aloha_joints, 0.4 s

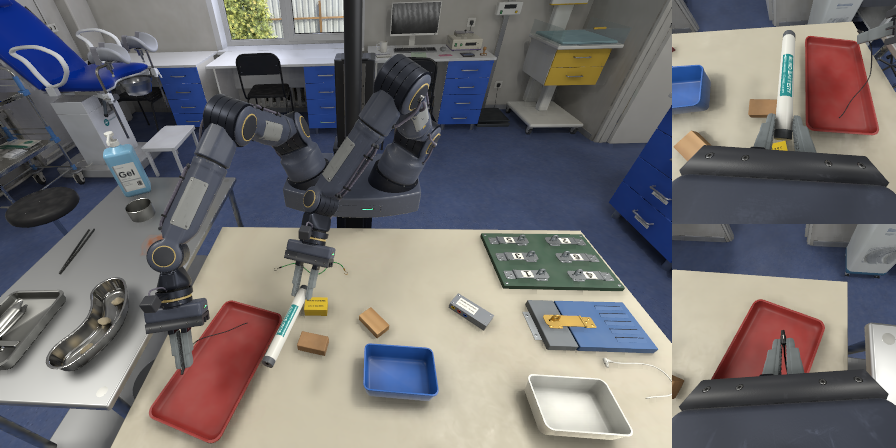R joints -3 61 -37 69 70 30 98, 716 -310 100, 61 16 -77, 25 -97 -1, 7. L joints -32 59 5 101 65 -34 121, 538 -91 118, 68 -16 -72, -22 -97 1, 24. Torso joints 557. Base. Camera 996 58 729, -76 -10 -65, -10 99 -3
[-0.553, 1.023, 0.085, 1.763, 1.141, -0.599, 2.113, 0.22, -0.055, 1.062, -0.648, 1.198, 1.213, 0.530, 1.716, 0.06, 0.557, 0.000, 0.000, 0.000]

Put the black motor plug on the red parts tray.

[-0.554, 1.022, 0.086, 1.766, 1.132, -0.604, 2.122, 0.00, -0.007, 1.319, -0.748, 0.865, 1.103, 0.619, 1.998, 0.00, 0.557, 0.000, 0.000, 0.000]
